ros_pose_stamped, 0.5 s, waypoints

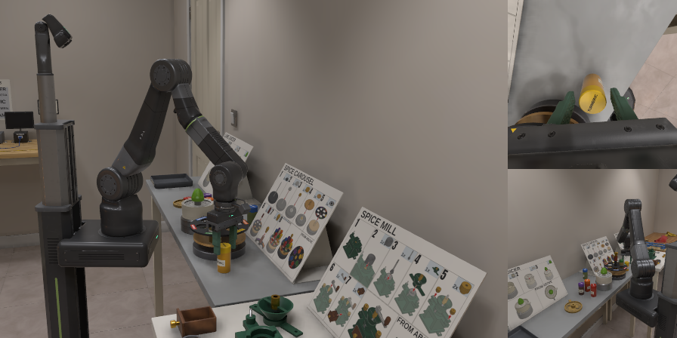R 434 -270 78, 0 0 -100, -68 -74 0, 56. Camera 474 -1651 641, 3 97 -22, 100 -3 2
pose: {position: {x: 0.4336, y: -0.2699, z: 0.0779}, orientation: {x: -0.932, y: 0.364, z: 0.002, w: 0.001}}
gripper: {position: 0.0561}

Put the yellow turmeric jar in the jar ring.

pose: {position: {x: 0.4336, y: -0.2697, z: 0.0780}, orientation: {x: -0.932, y: 0.363, z: 0.000, w: 0.003}}
gripper: {position: 0.0161}
